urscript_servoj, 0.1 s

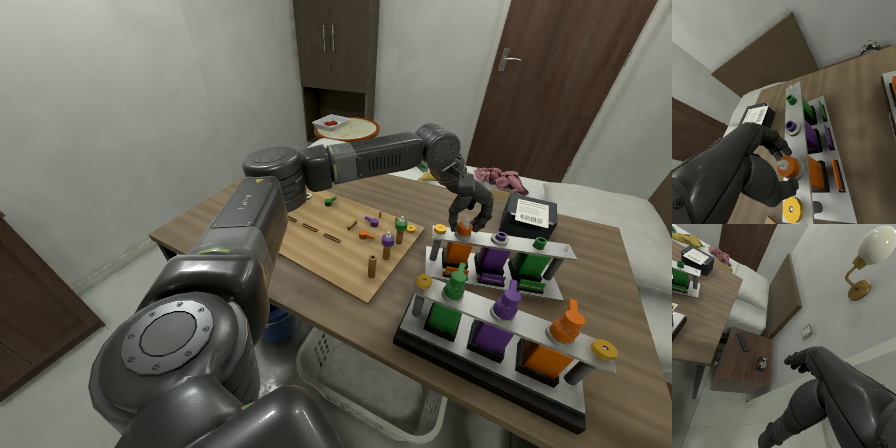R joints 14 119 15 121 107 -67 38, 364 -334 1191, 0 0 -100, 100 0 0, 96, tips 15 -12 123, 21 106 124, 4 106 125, -13 107 122, -28 104 102. L joints 87 56 -81 80 89 -58 -5, 588 312 983, -1 0 -100, -88 48 1, 31, tips 15 -24 124, 24 -70 126, 6 -70 126, -10 -41 58, -22 -41 53. Torso joints 295. Base. Head 54 37. Camera 61 71 1398, 45 65 -62, 81 -59 -3
servoj([0.2514, 2.0741, 0.2680, 2.1192, 1.8746, -1.1665, 0.6634]) # right
rq_move(0) # right
set_thumb([0.015, -0.012, 0.123]) # right
set_index([0.021, 0.106, 0.124]) # right
set_middle([0.004, 0.106, 0.125]) # right
set_ring([-0.013, 0.107, 0.122]) # right
set_little([-0.028, 0.104, 0.102]) # right
servoj([1.5223, 0.9687, -1.4192, 1.4040, 1.5584, -1.0043, -0.0810]) # left
rq_move(171) # left
set_thumb([0.015, -0.024, 0.124]) # left
set_index([0.024, -0.070, 0.126]) # left
set_middle([0.006, -0.070, 0.126]) # left
set_ring([-0.010, -0.041, 0.058]) # left
set_little([-0.022, -0.041, 0.053]) # left
set_torso([0.295])
set_base([0.000, 0.000, 0.0000])
set_head([0.9424, 0.6475])

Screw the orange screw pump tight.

servoj([1.5573, 0.9743, -1.4785, 1.5422, 1.2327, -1.0475, 0.5336]) # left
rq_move(169) # left
set_thumb([0.015, -0.024, 0.125]) # left
set_index([0.024, -0.071, 0.126]) # left
set_ring([-0.010, -0.042, 0.058]) # left
set_base([0.000, 0.000, 0.0007])
